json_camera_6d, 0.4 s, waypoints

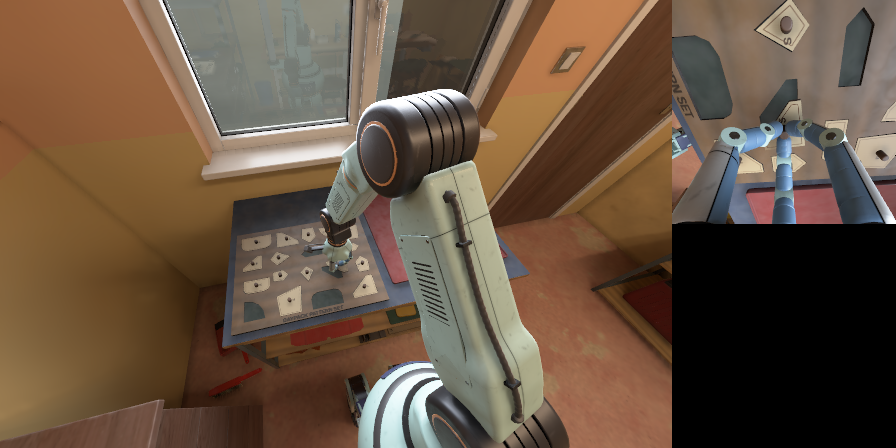R 4 138 783, 0 61 79, 36 -73 57, 7, tips 0 -10 146, 9 5 146, -11 6 146. Base. Head -13 52. Camera 754, 0 -62 -78
{"arm": {"position": [0.004, 0.138, 0.783], "rotation": [-0.931, -0.289, 0.223, 0.365, -0.734, 0.573], "gripper": 0.007, "thumb": [0.000, -0.010, 0.146], "index": [0.009, 0.005, 0.146], "middle": [-0.011, 0.006, 0.146]}, "base": [0.000, 0.000, 0.000], "head": [-0.222, 0.900]}

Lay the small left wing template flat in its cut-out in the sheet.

{"arm": {"position": [-0.013, 0.152, 0.789], "rotation": [-0.899, -0.352, 0.260, 0.437, -0.707, 0.555], "gripper": 0.000, "thumb": [0.000, -0.003, 0.142], "index": [-0.002, 0.000, 0.140], "middle": [0.000, 0.000, 0.140]}, "base": [0.000, 0.000, 0.000], "head": [-0.222, 0.898]}
